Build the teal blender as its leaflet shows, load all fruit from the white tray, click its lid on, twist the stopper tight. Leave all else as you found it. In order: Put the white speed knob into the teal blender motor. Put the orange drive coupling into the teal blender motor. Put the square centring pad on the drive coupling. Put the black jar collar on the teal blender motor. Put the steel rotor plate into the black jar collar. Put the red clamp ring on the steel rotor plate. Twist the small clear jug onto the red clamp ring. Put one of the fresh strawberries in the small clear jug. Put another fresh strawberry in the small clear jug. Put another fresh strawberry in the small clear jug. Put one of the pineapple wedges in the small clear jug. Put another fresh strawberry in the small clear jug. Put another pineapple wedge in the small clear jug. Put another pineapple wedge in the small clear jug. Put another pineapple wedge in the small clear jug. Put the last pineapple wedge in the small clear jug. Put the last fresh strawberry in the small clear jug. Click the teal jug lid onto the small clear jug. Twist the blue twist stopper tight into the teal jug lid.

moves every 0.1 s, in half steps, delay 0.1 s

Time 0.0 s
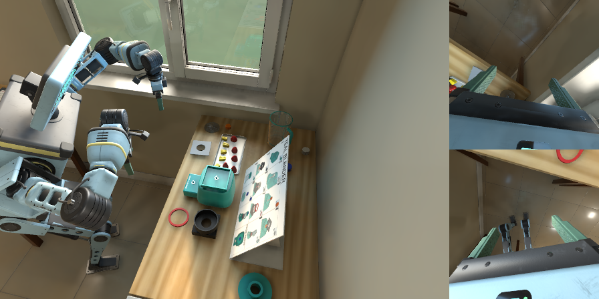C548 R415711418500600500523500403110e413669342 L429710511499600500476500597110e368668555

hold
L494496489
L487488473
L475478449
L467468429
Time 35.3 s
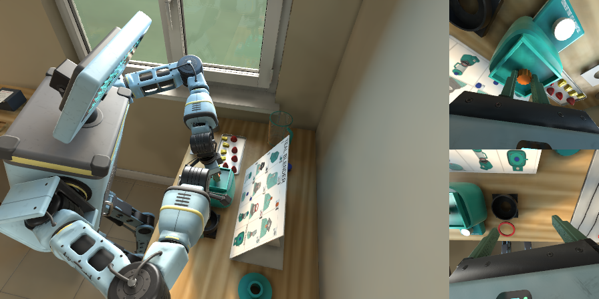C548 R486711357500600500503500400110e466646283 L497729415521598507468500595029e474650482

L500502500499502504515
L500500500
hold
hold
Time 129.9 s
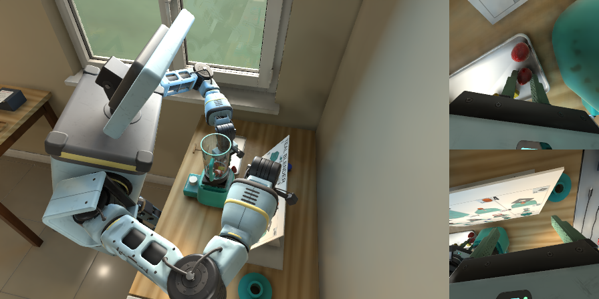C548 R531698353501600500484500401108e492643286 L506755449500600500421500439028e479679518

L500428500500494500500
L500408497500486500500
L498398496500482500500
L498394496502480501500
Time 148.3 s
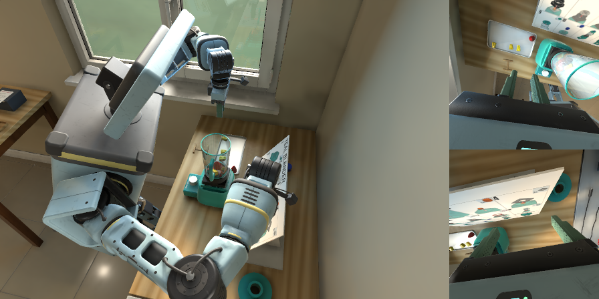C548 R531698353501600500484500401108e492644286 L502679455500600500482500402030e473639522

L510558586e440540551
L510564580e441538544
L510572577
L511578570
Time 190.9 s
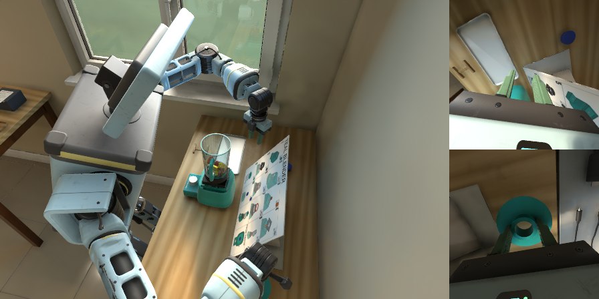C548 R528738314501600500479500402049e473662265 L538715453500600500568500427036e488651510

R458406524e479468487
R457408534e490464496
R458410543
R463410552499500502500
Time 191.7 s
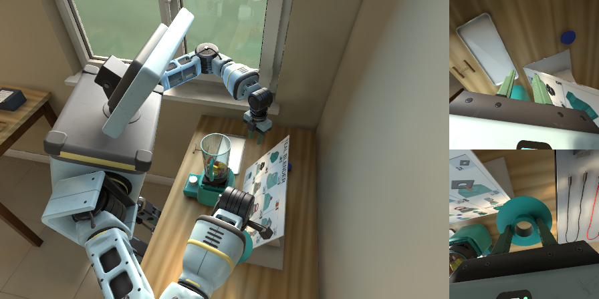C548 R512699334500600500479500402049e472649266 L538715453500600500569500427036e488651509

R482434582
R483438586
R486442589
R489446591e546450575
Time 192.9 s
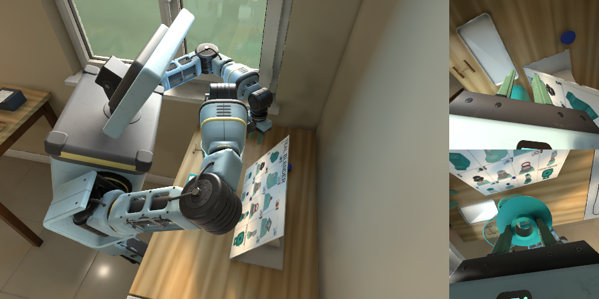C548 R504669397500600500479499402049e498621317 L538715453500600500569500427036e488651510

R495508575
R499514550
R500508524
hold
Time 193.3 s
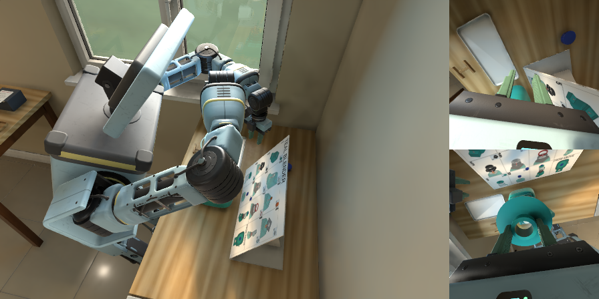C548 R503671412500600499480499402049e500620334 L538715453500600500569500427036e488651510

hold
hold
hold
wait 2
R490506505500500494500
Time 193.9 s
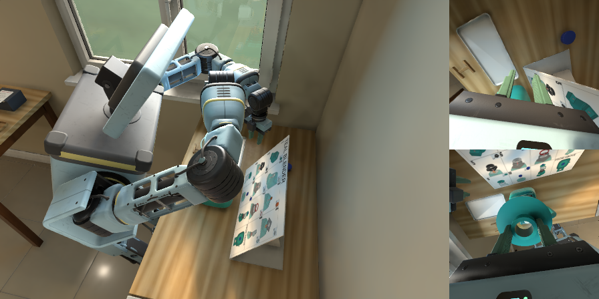C548 R503671412500600500480500402049e500620335 L538715453500600500568500427036e488651510

R481514510496500489500
R480514511498500487500
R482514511499500489500
R490514505
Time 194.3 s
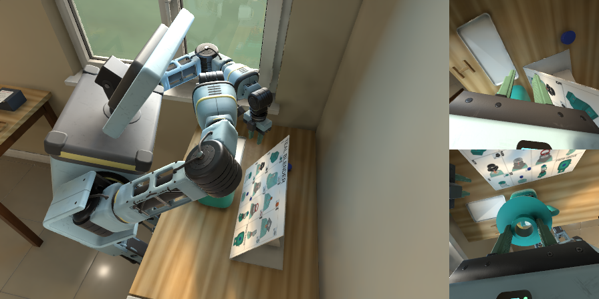C548 R499674414507600499480500402049e499618337 L538715453500600500569500427036e488651510

R496514502498500499500
R497510500
R496504502
R496502502
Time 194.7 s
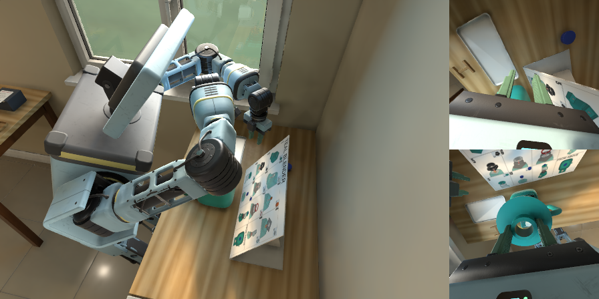C548 R498676414509600498480500402049e499618338 L538715453500600500569500427036e488651510

R496502502
R497502500502500504500
R501504498502500510500
R504504498504500514500
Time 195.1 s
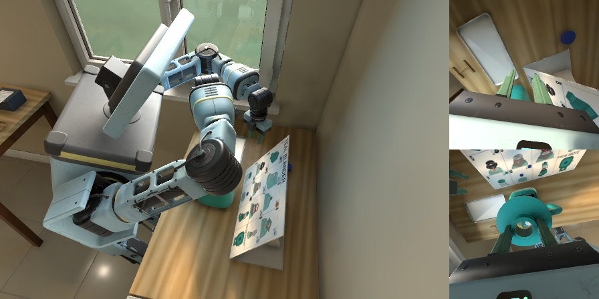C548 R498677415508600498480500402049e499619338 L538715453500600500569500427036e488651510

R503504500502500513500
hold
hold
hold
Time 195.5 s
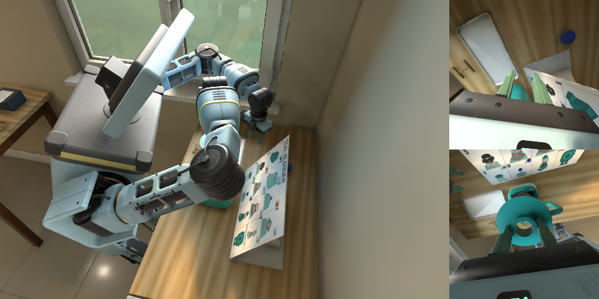C548 R498678414500600500480500402049e501622337 L538715453500600500568500427036e488651510

R500506500
R501514498
R500516500
R501520498
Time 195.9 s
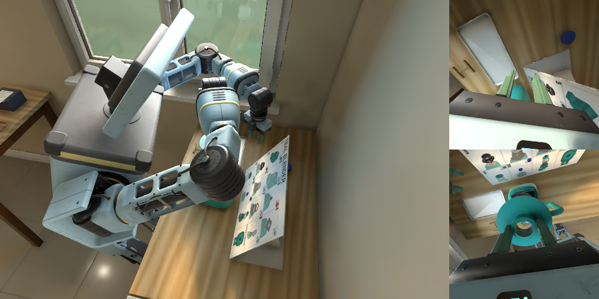C548 R498678414500600500480500402049e501622337 L538715453500600500569500427036e488651510

hold
hold
R500510500
R498502499499500502517
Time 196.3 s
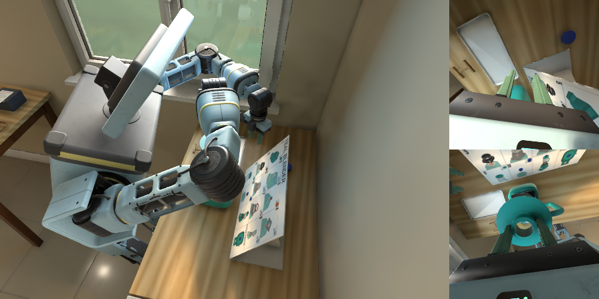C548 R498679414501600500480501402049e501623337 L538715453500600500569500427036e488651510

R498500499
hold
hold
hold
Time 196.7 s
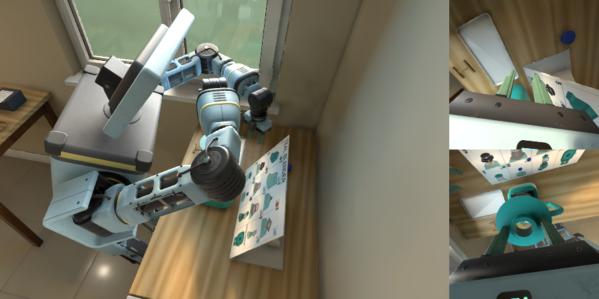C548 R498679414500600500480500402066e501623337 L538715453500600500568500427036e488651510

hold
R500480500e492484501 L503484500499492502528
R500460497 L508462497497484503500
R501454487 L521444494496476502500
R504460471 L536436492495468503500
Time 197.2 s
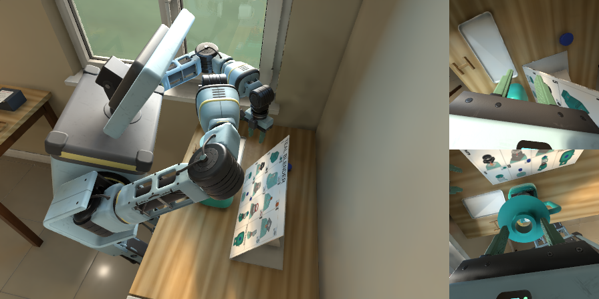C548 R498674414500600500480500402066e500620337 L539711453499600499573500431053e488650509

R507474446 L556438490493466505500
R510490421 L566450488493466505500e528482450
R512506407 L576468486493464505500e532490438
R512518404 L580488484495464503500e533502431
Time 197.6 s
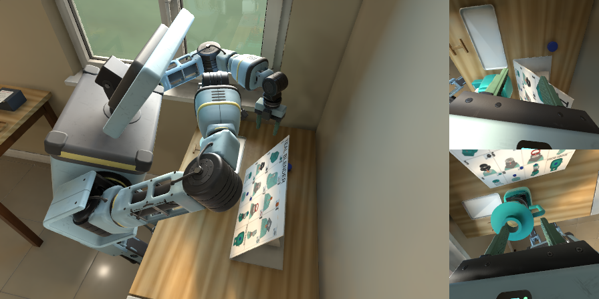C548 R500668403500600500480500402066e499619325 L551698451497600494588500452064e492645501

R512526404 L577518487493464502500e532516433
R512530404 L573542489493464502500
R512532407e475532407 L560560491492464501500
R512536407e470534413 L548574491493464499500
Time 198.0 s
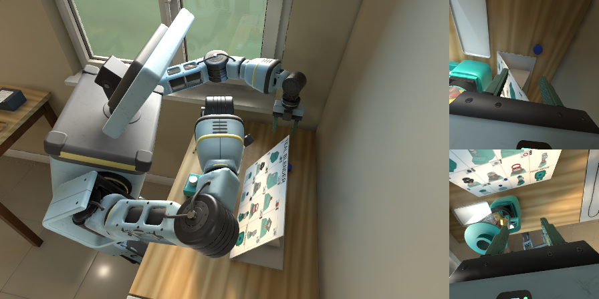C548 R502673382500600500480500402066e496625305 L568700448496599488597501478064e499648486

R511538409e464536416 L536582495493464499500
R511540409 L528586495493464499500
R511542411 L522586496493466499500
R512546413 L517586496493466496500e501542496
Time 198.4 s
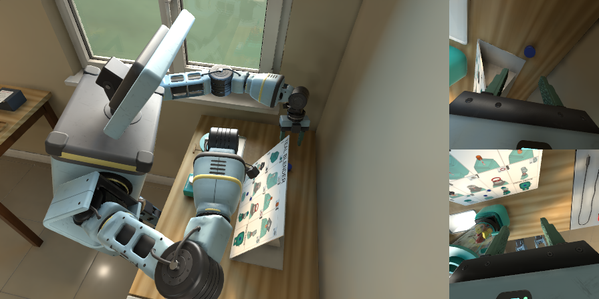C548 R505682361500600500480500402066e488633285 L576717447500598481600501505064e502659479

R511550417500500500500 L511586496493464496500
R509550426 L508578499493466496500
R506546447 L506566500494474498500
R505532470 L503542500496484499500
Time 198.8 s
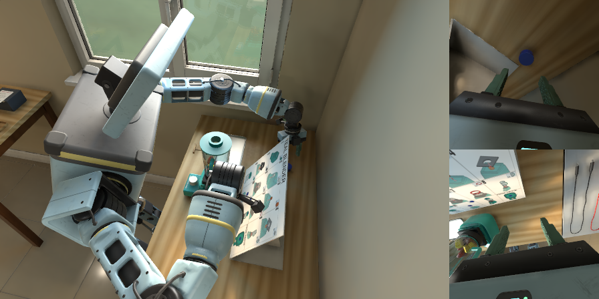C548 R507693342500600500480500402066e478643271 L579736446508597477595500531064e502669479

R503518487 L502522501497492500500
hold
hold
hold
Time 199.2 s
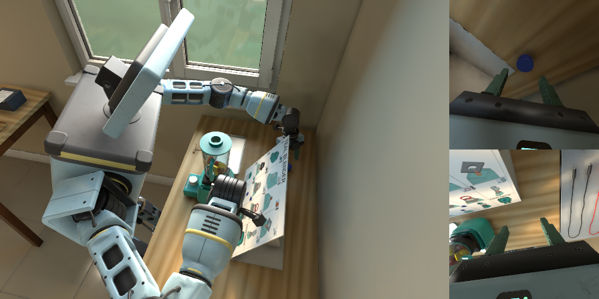C548 R508697338500600500480500402066e475646268 L579742446510597476592500539064e501672479

hold
hold
L500514500
L498528499
L498542499
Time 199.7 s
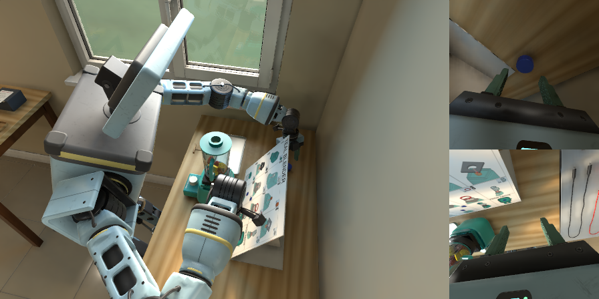C548 R508697338500600500480500402066e475646268 L579744446510597476592500538064e501673478

L500546500
L500538500
L500524500
R498500499 L499512502
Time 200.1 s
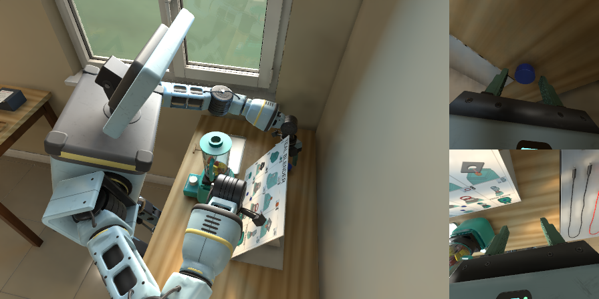C548 R508697338500600500480500402066e475646268 L579752446510597476592500538064e501678474

hold
hold
L500500500500500500462
hold
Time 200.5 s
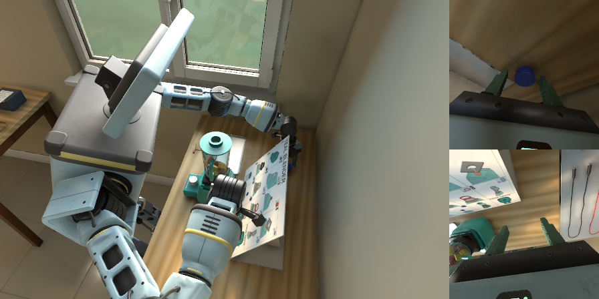C548 R508697338500600500480500402066e475646268 L579753446510597476592500538064e501679474

hold
hold
hold
hold
L503482500500498500500
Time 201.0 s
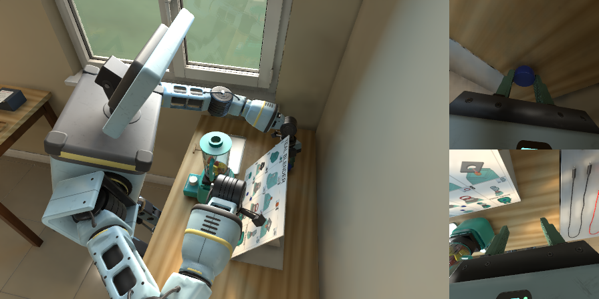C548 R508697338500600500480500402066e475646268 L579753446510597476592500538040e501679474

L502462501501494498500
L500442506501484498500e500456543
L498432511500474500500e496448550
L494420516499468502500e491444556
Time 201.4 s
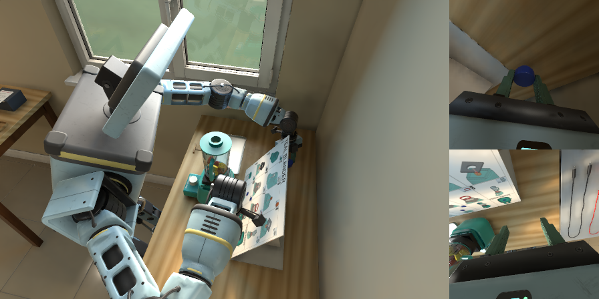C548 R508697338500600500480500402066e475646268 L579744447513597478589499546040e501674479

L487418521499464502500e489444559
L483416522500464500500e483440557
L476418522500464500500
L469420518499464502500
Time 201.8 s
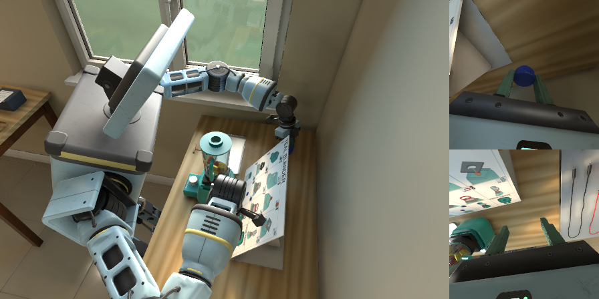C548 R508697338500600500480500402066e475646268 L576726451518597482573499568040e498661492

L463422513499464502500
L458424506500464500500
L452426501500464500500e472442532
L449430495499464502500
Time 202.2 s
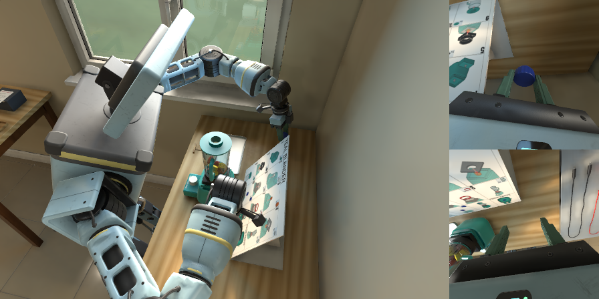C548 R508697338500600500480500402066e475646268 L567709453523596487551499586040e492650502

L447432488499462502500
L443438483500462503500
L443438480500464500500
Re501500498 L442442476500464500500e483452501
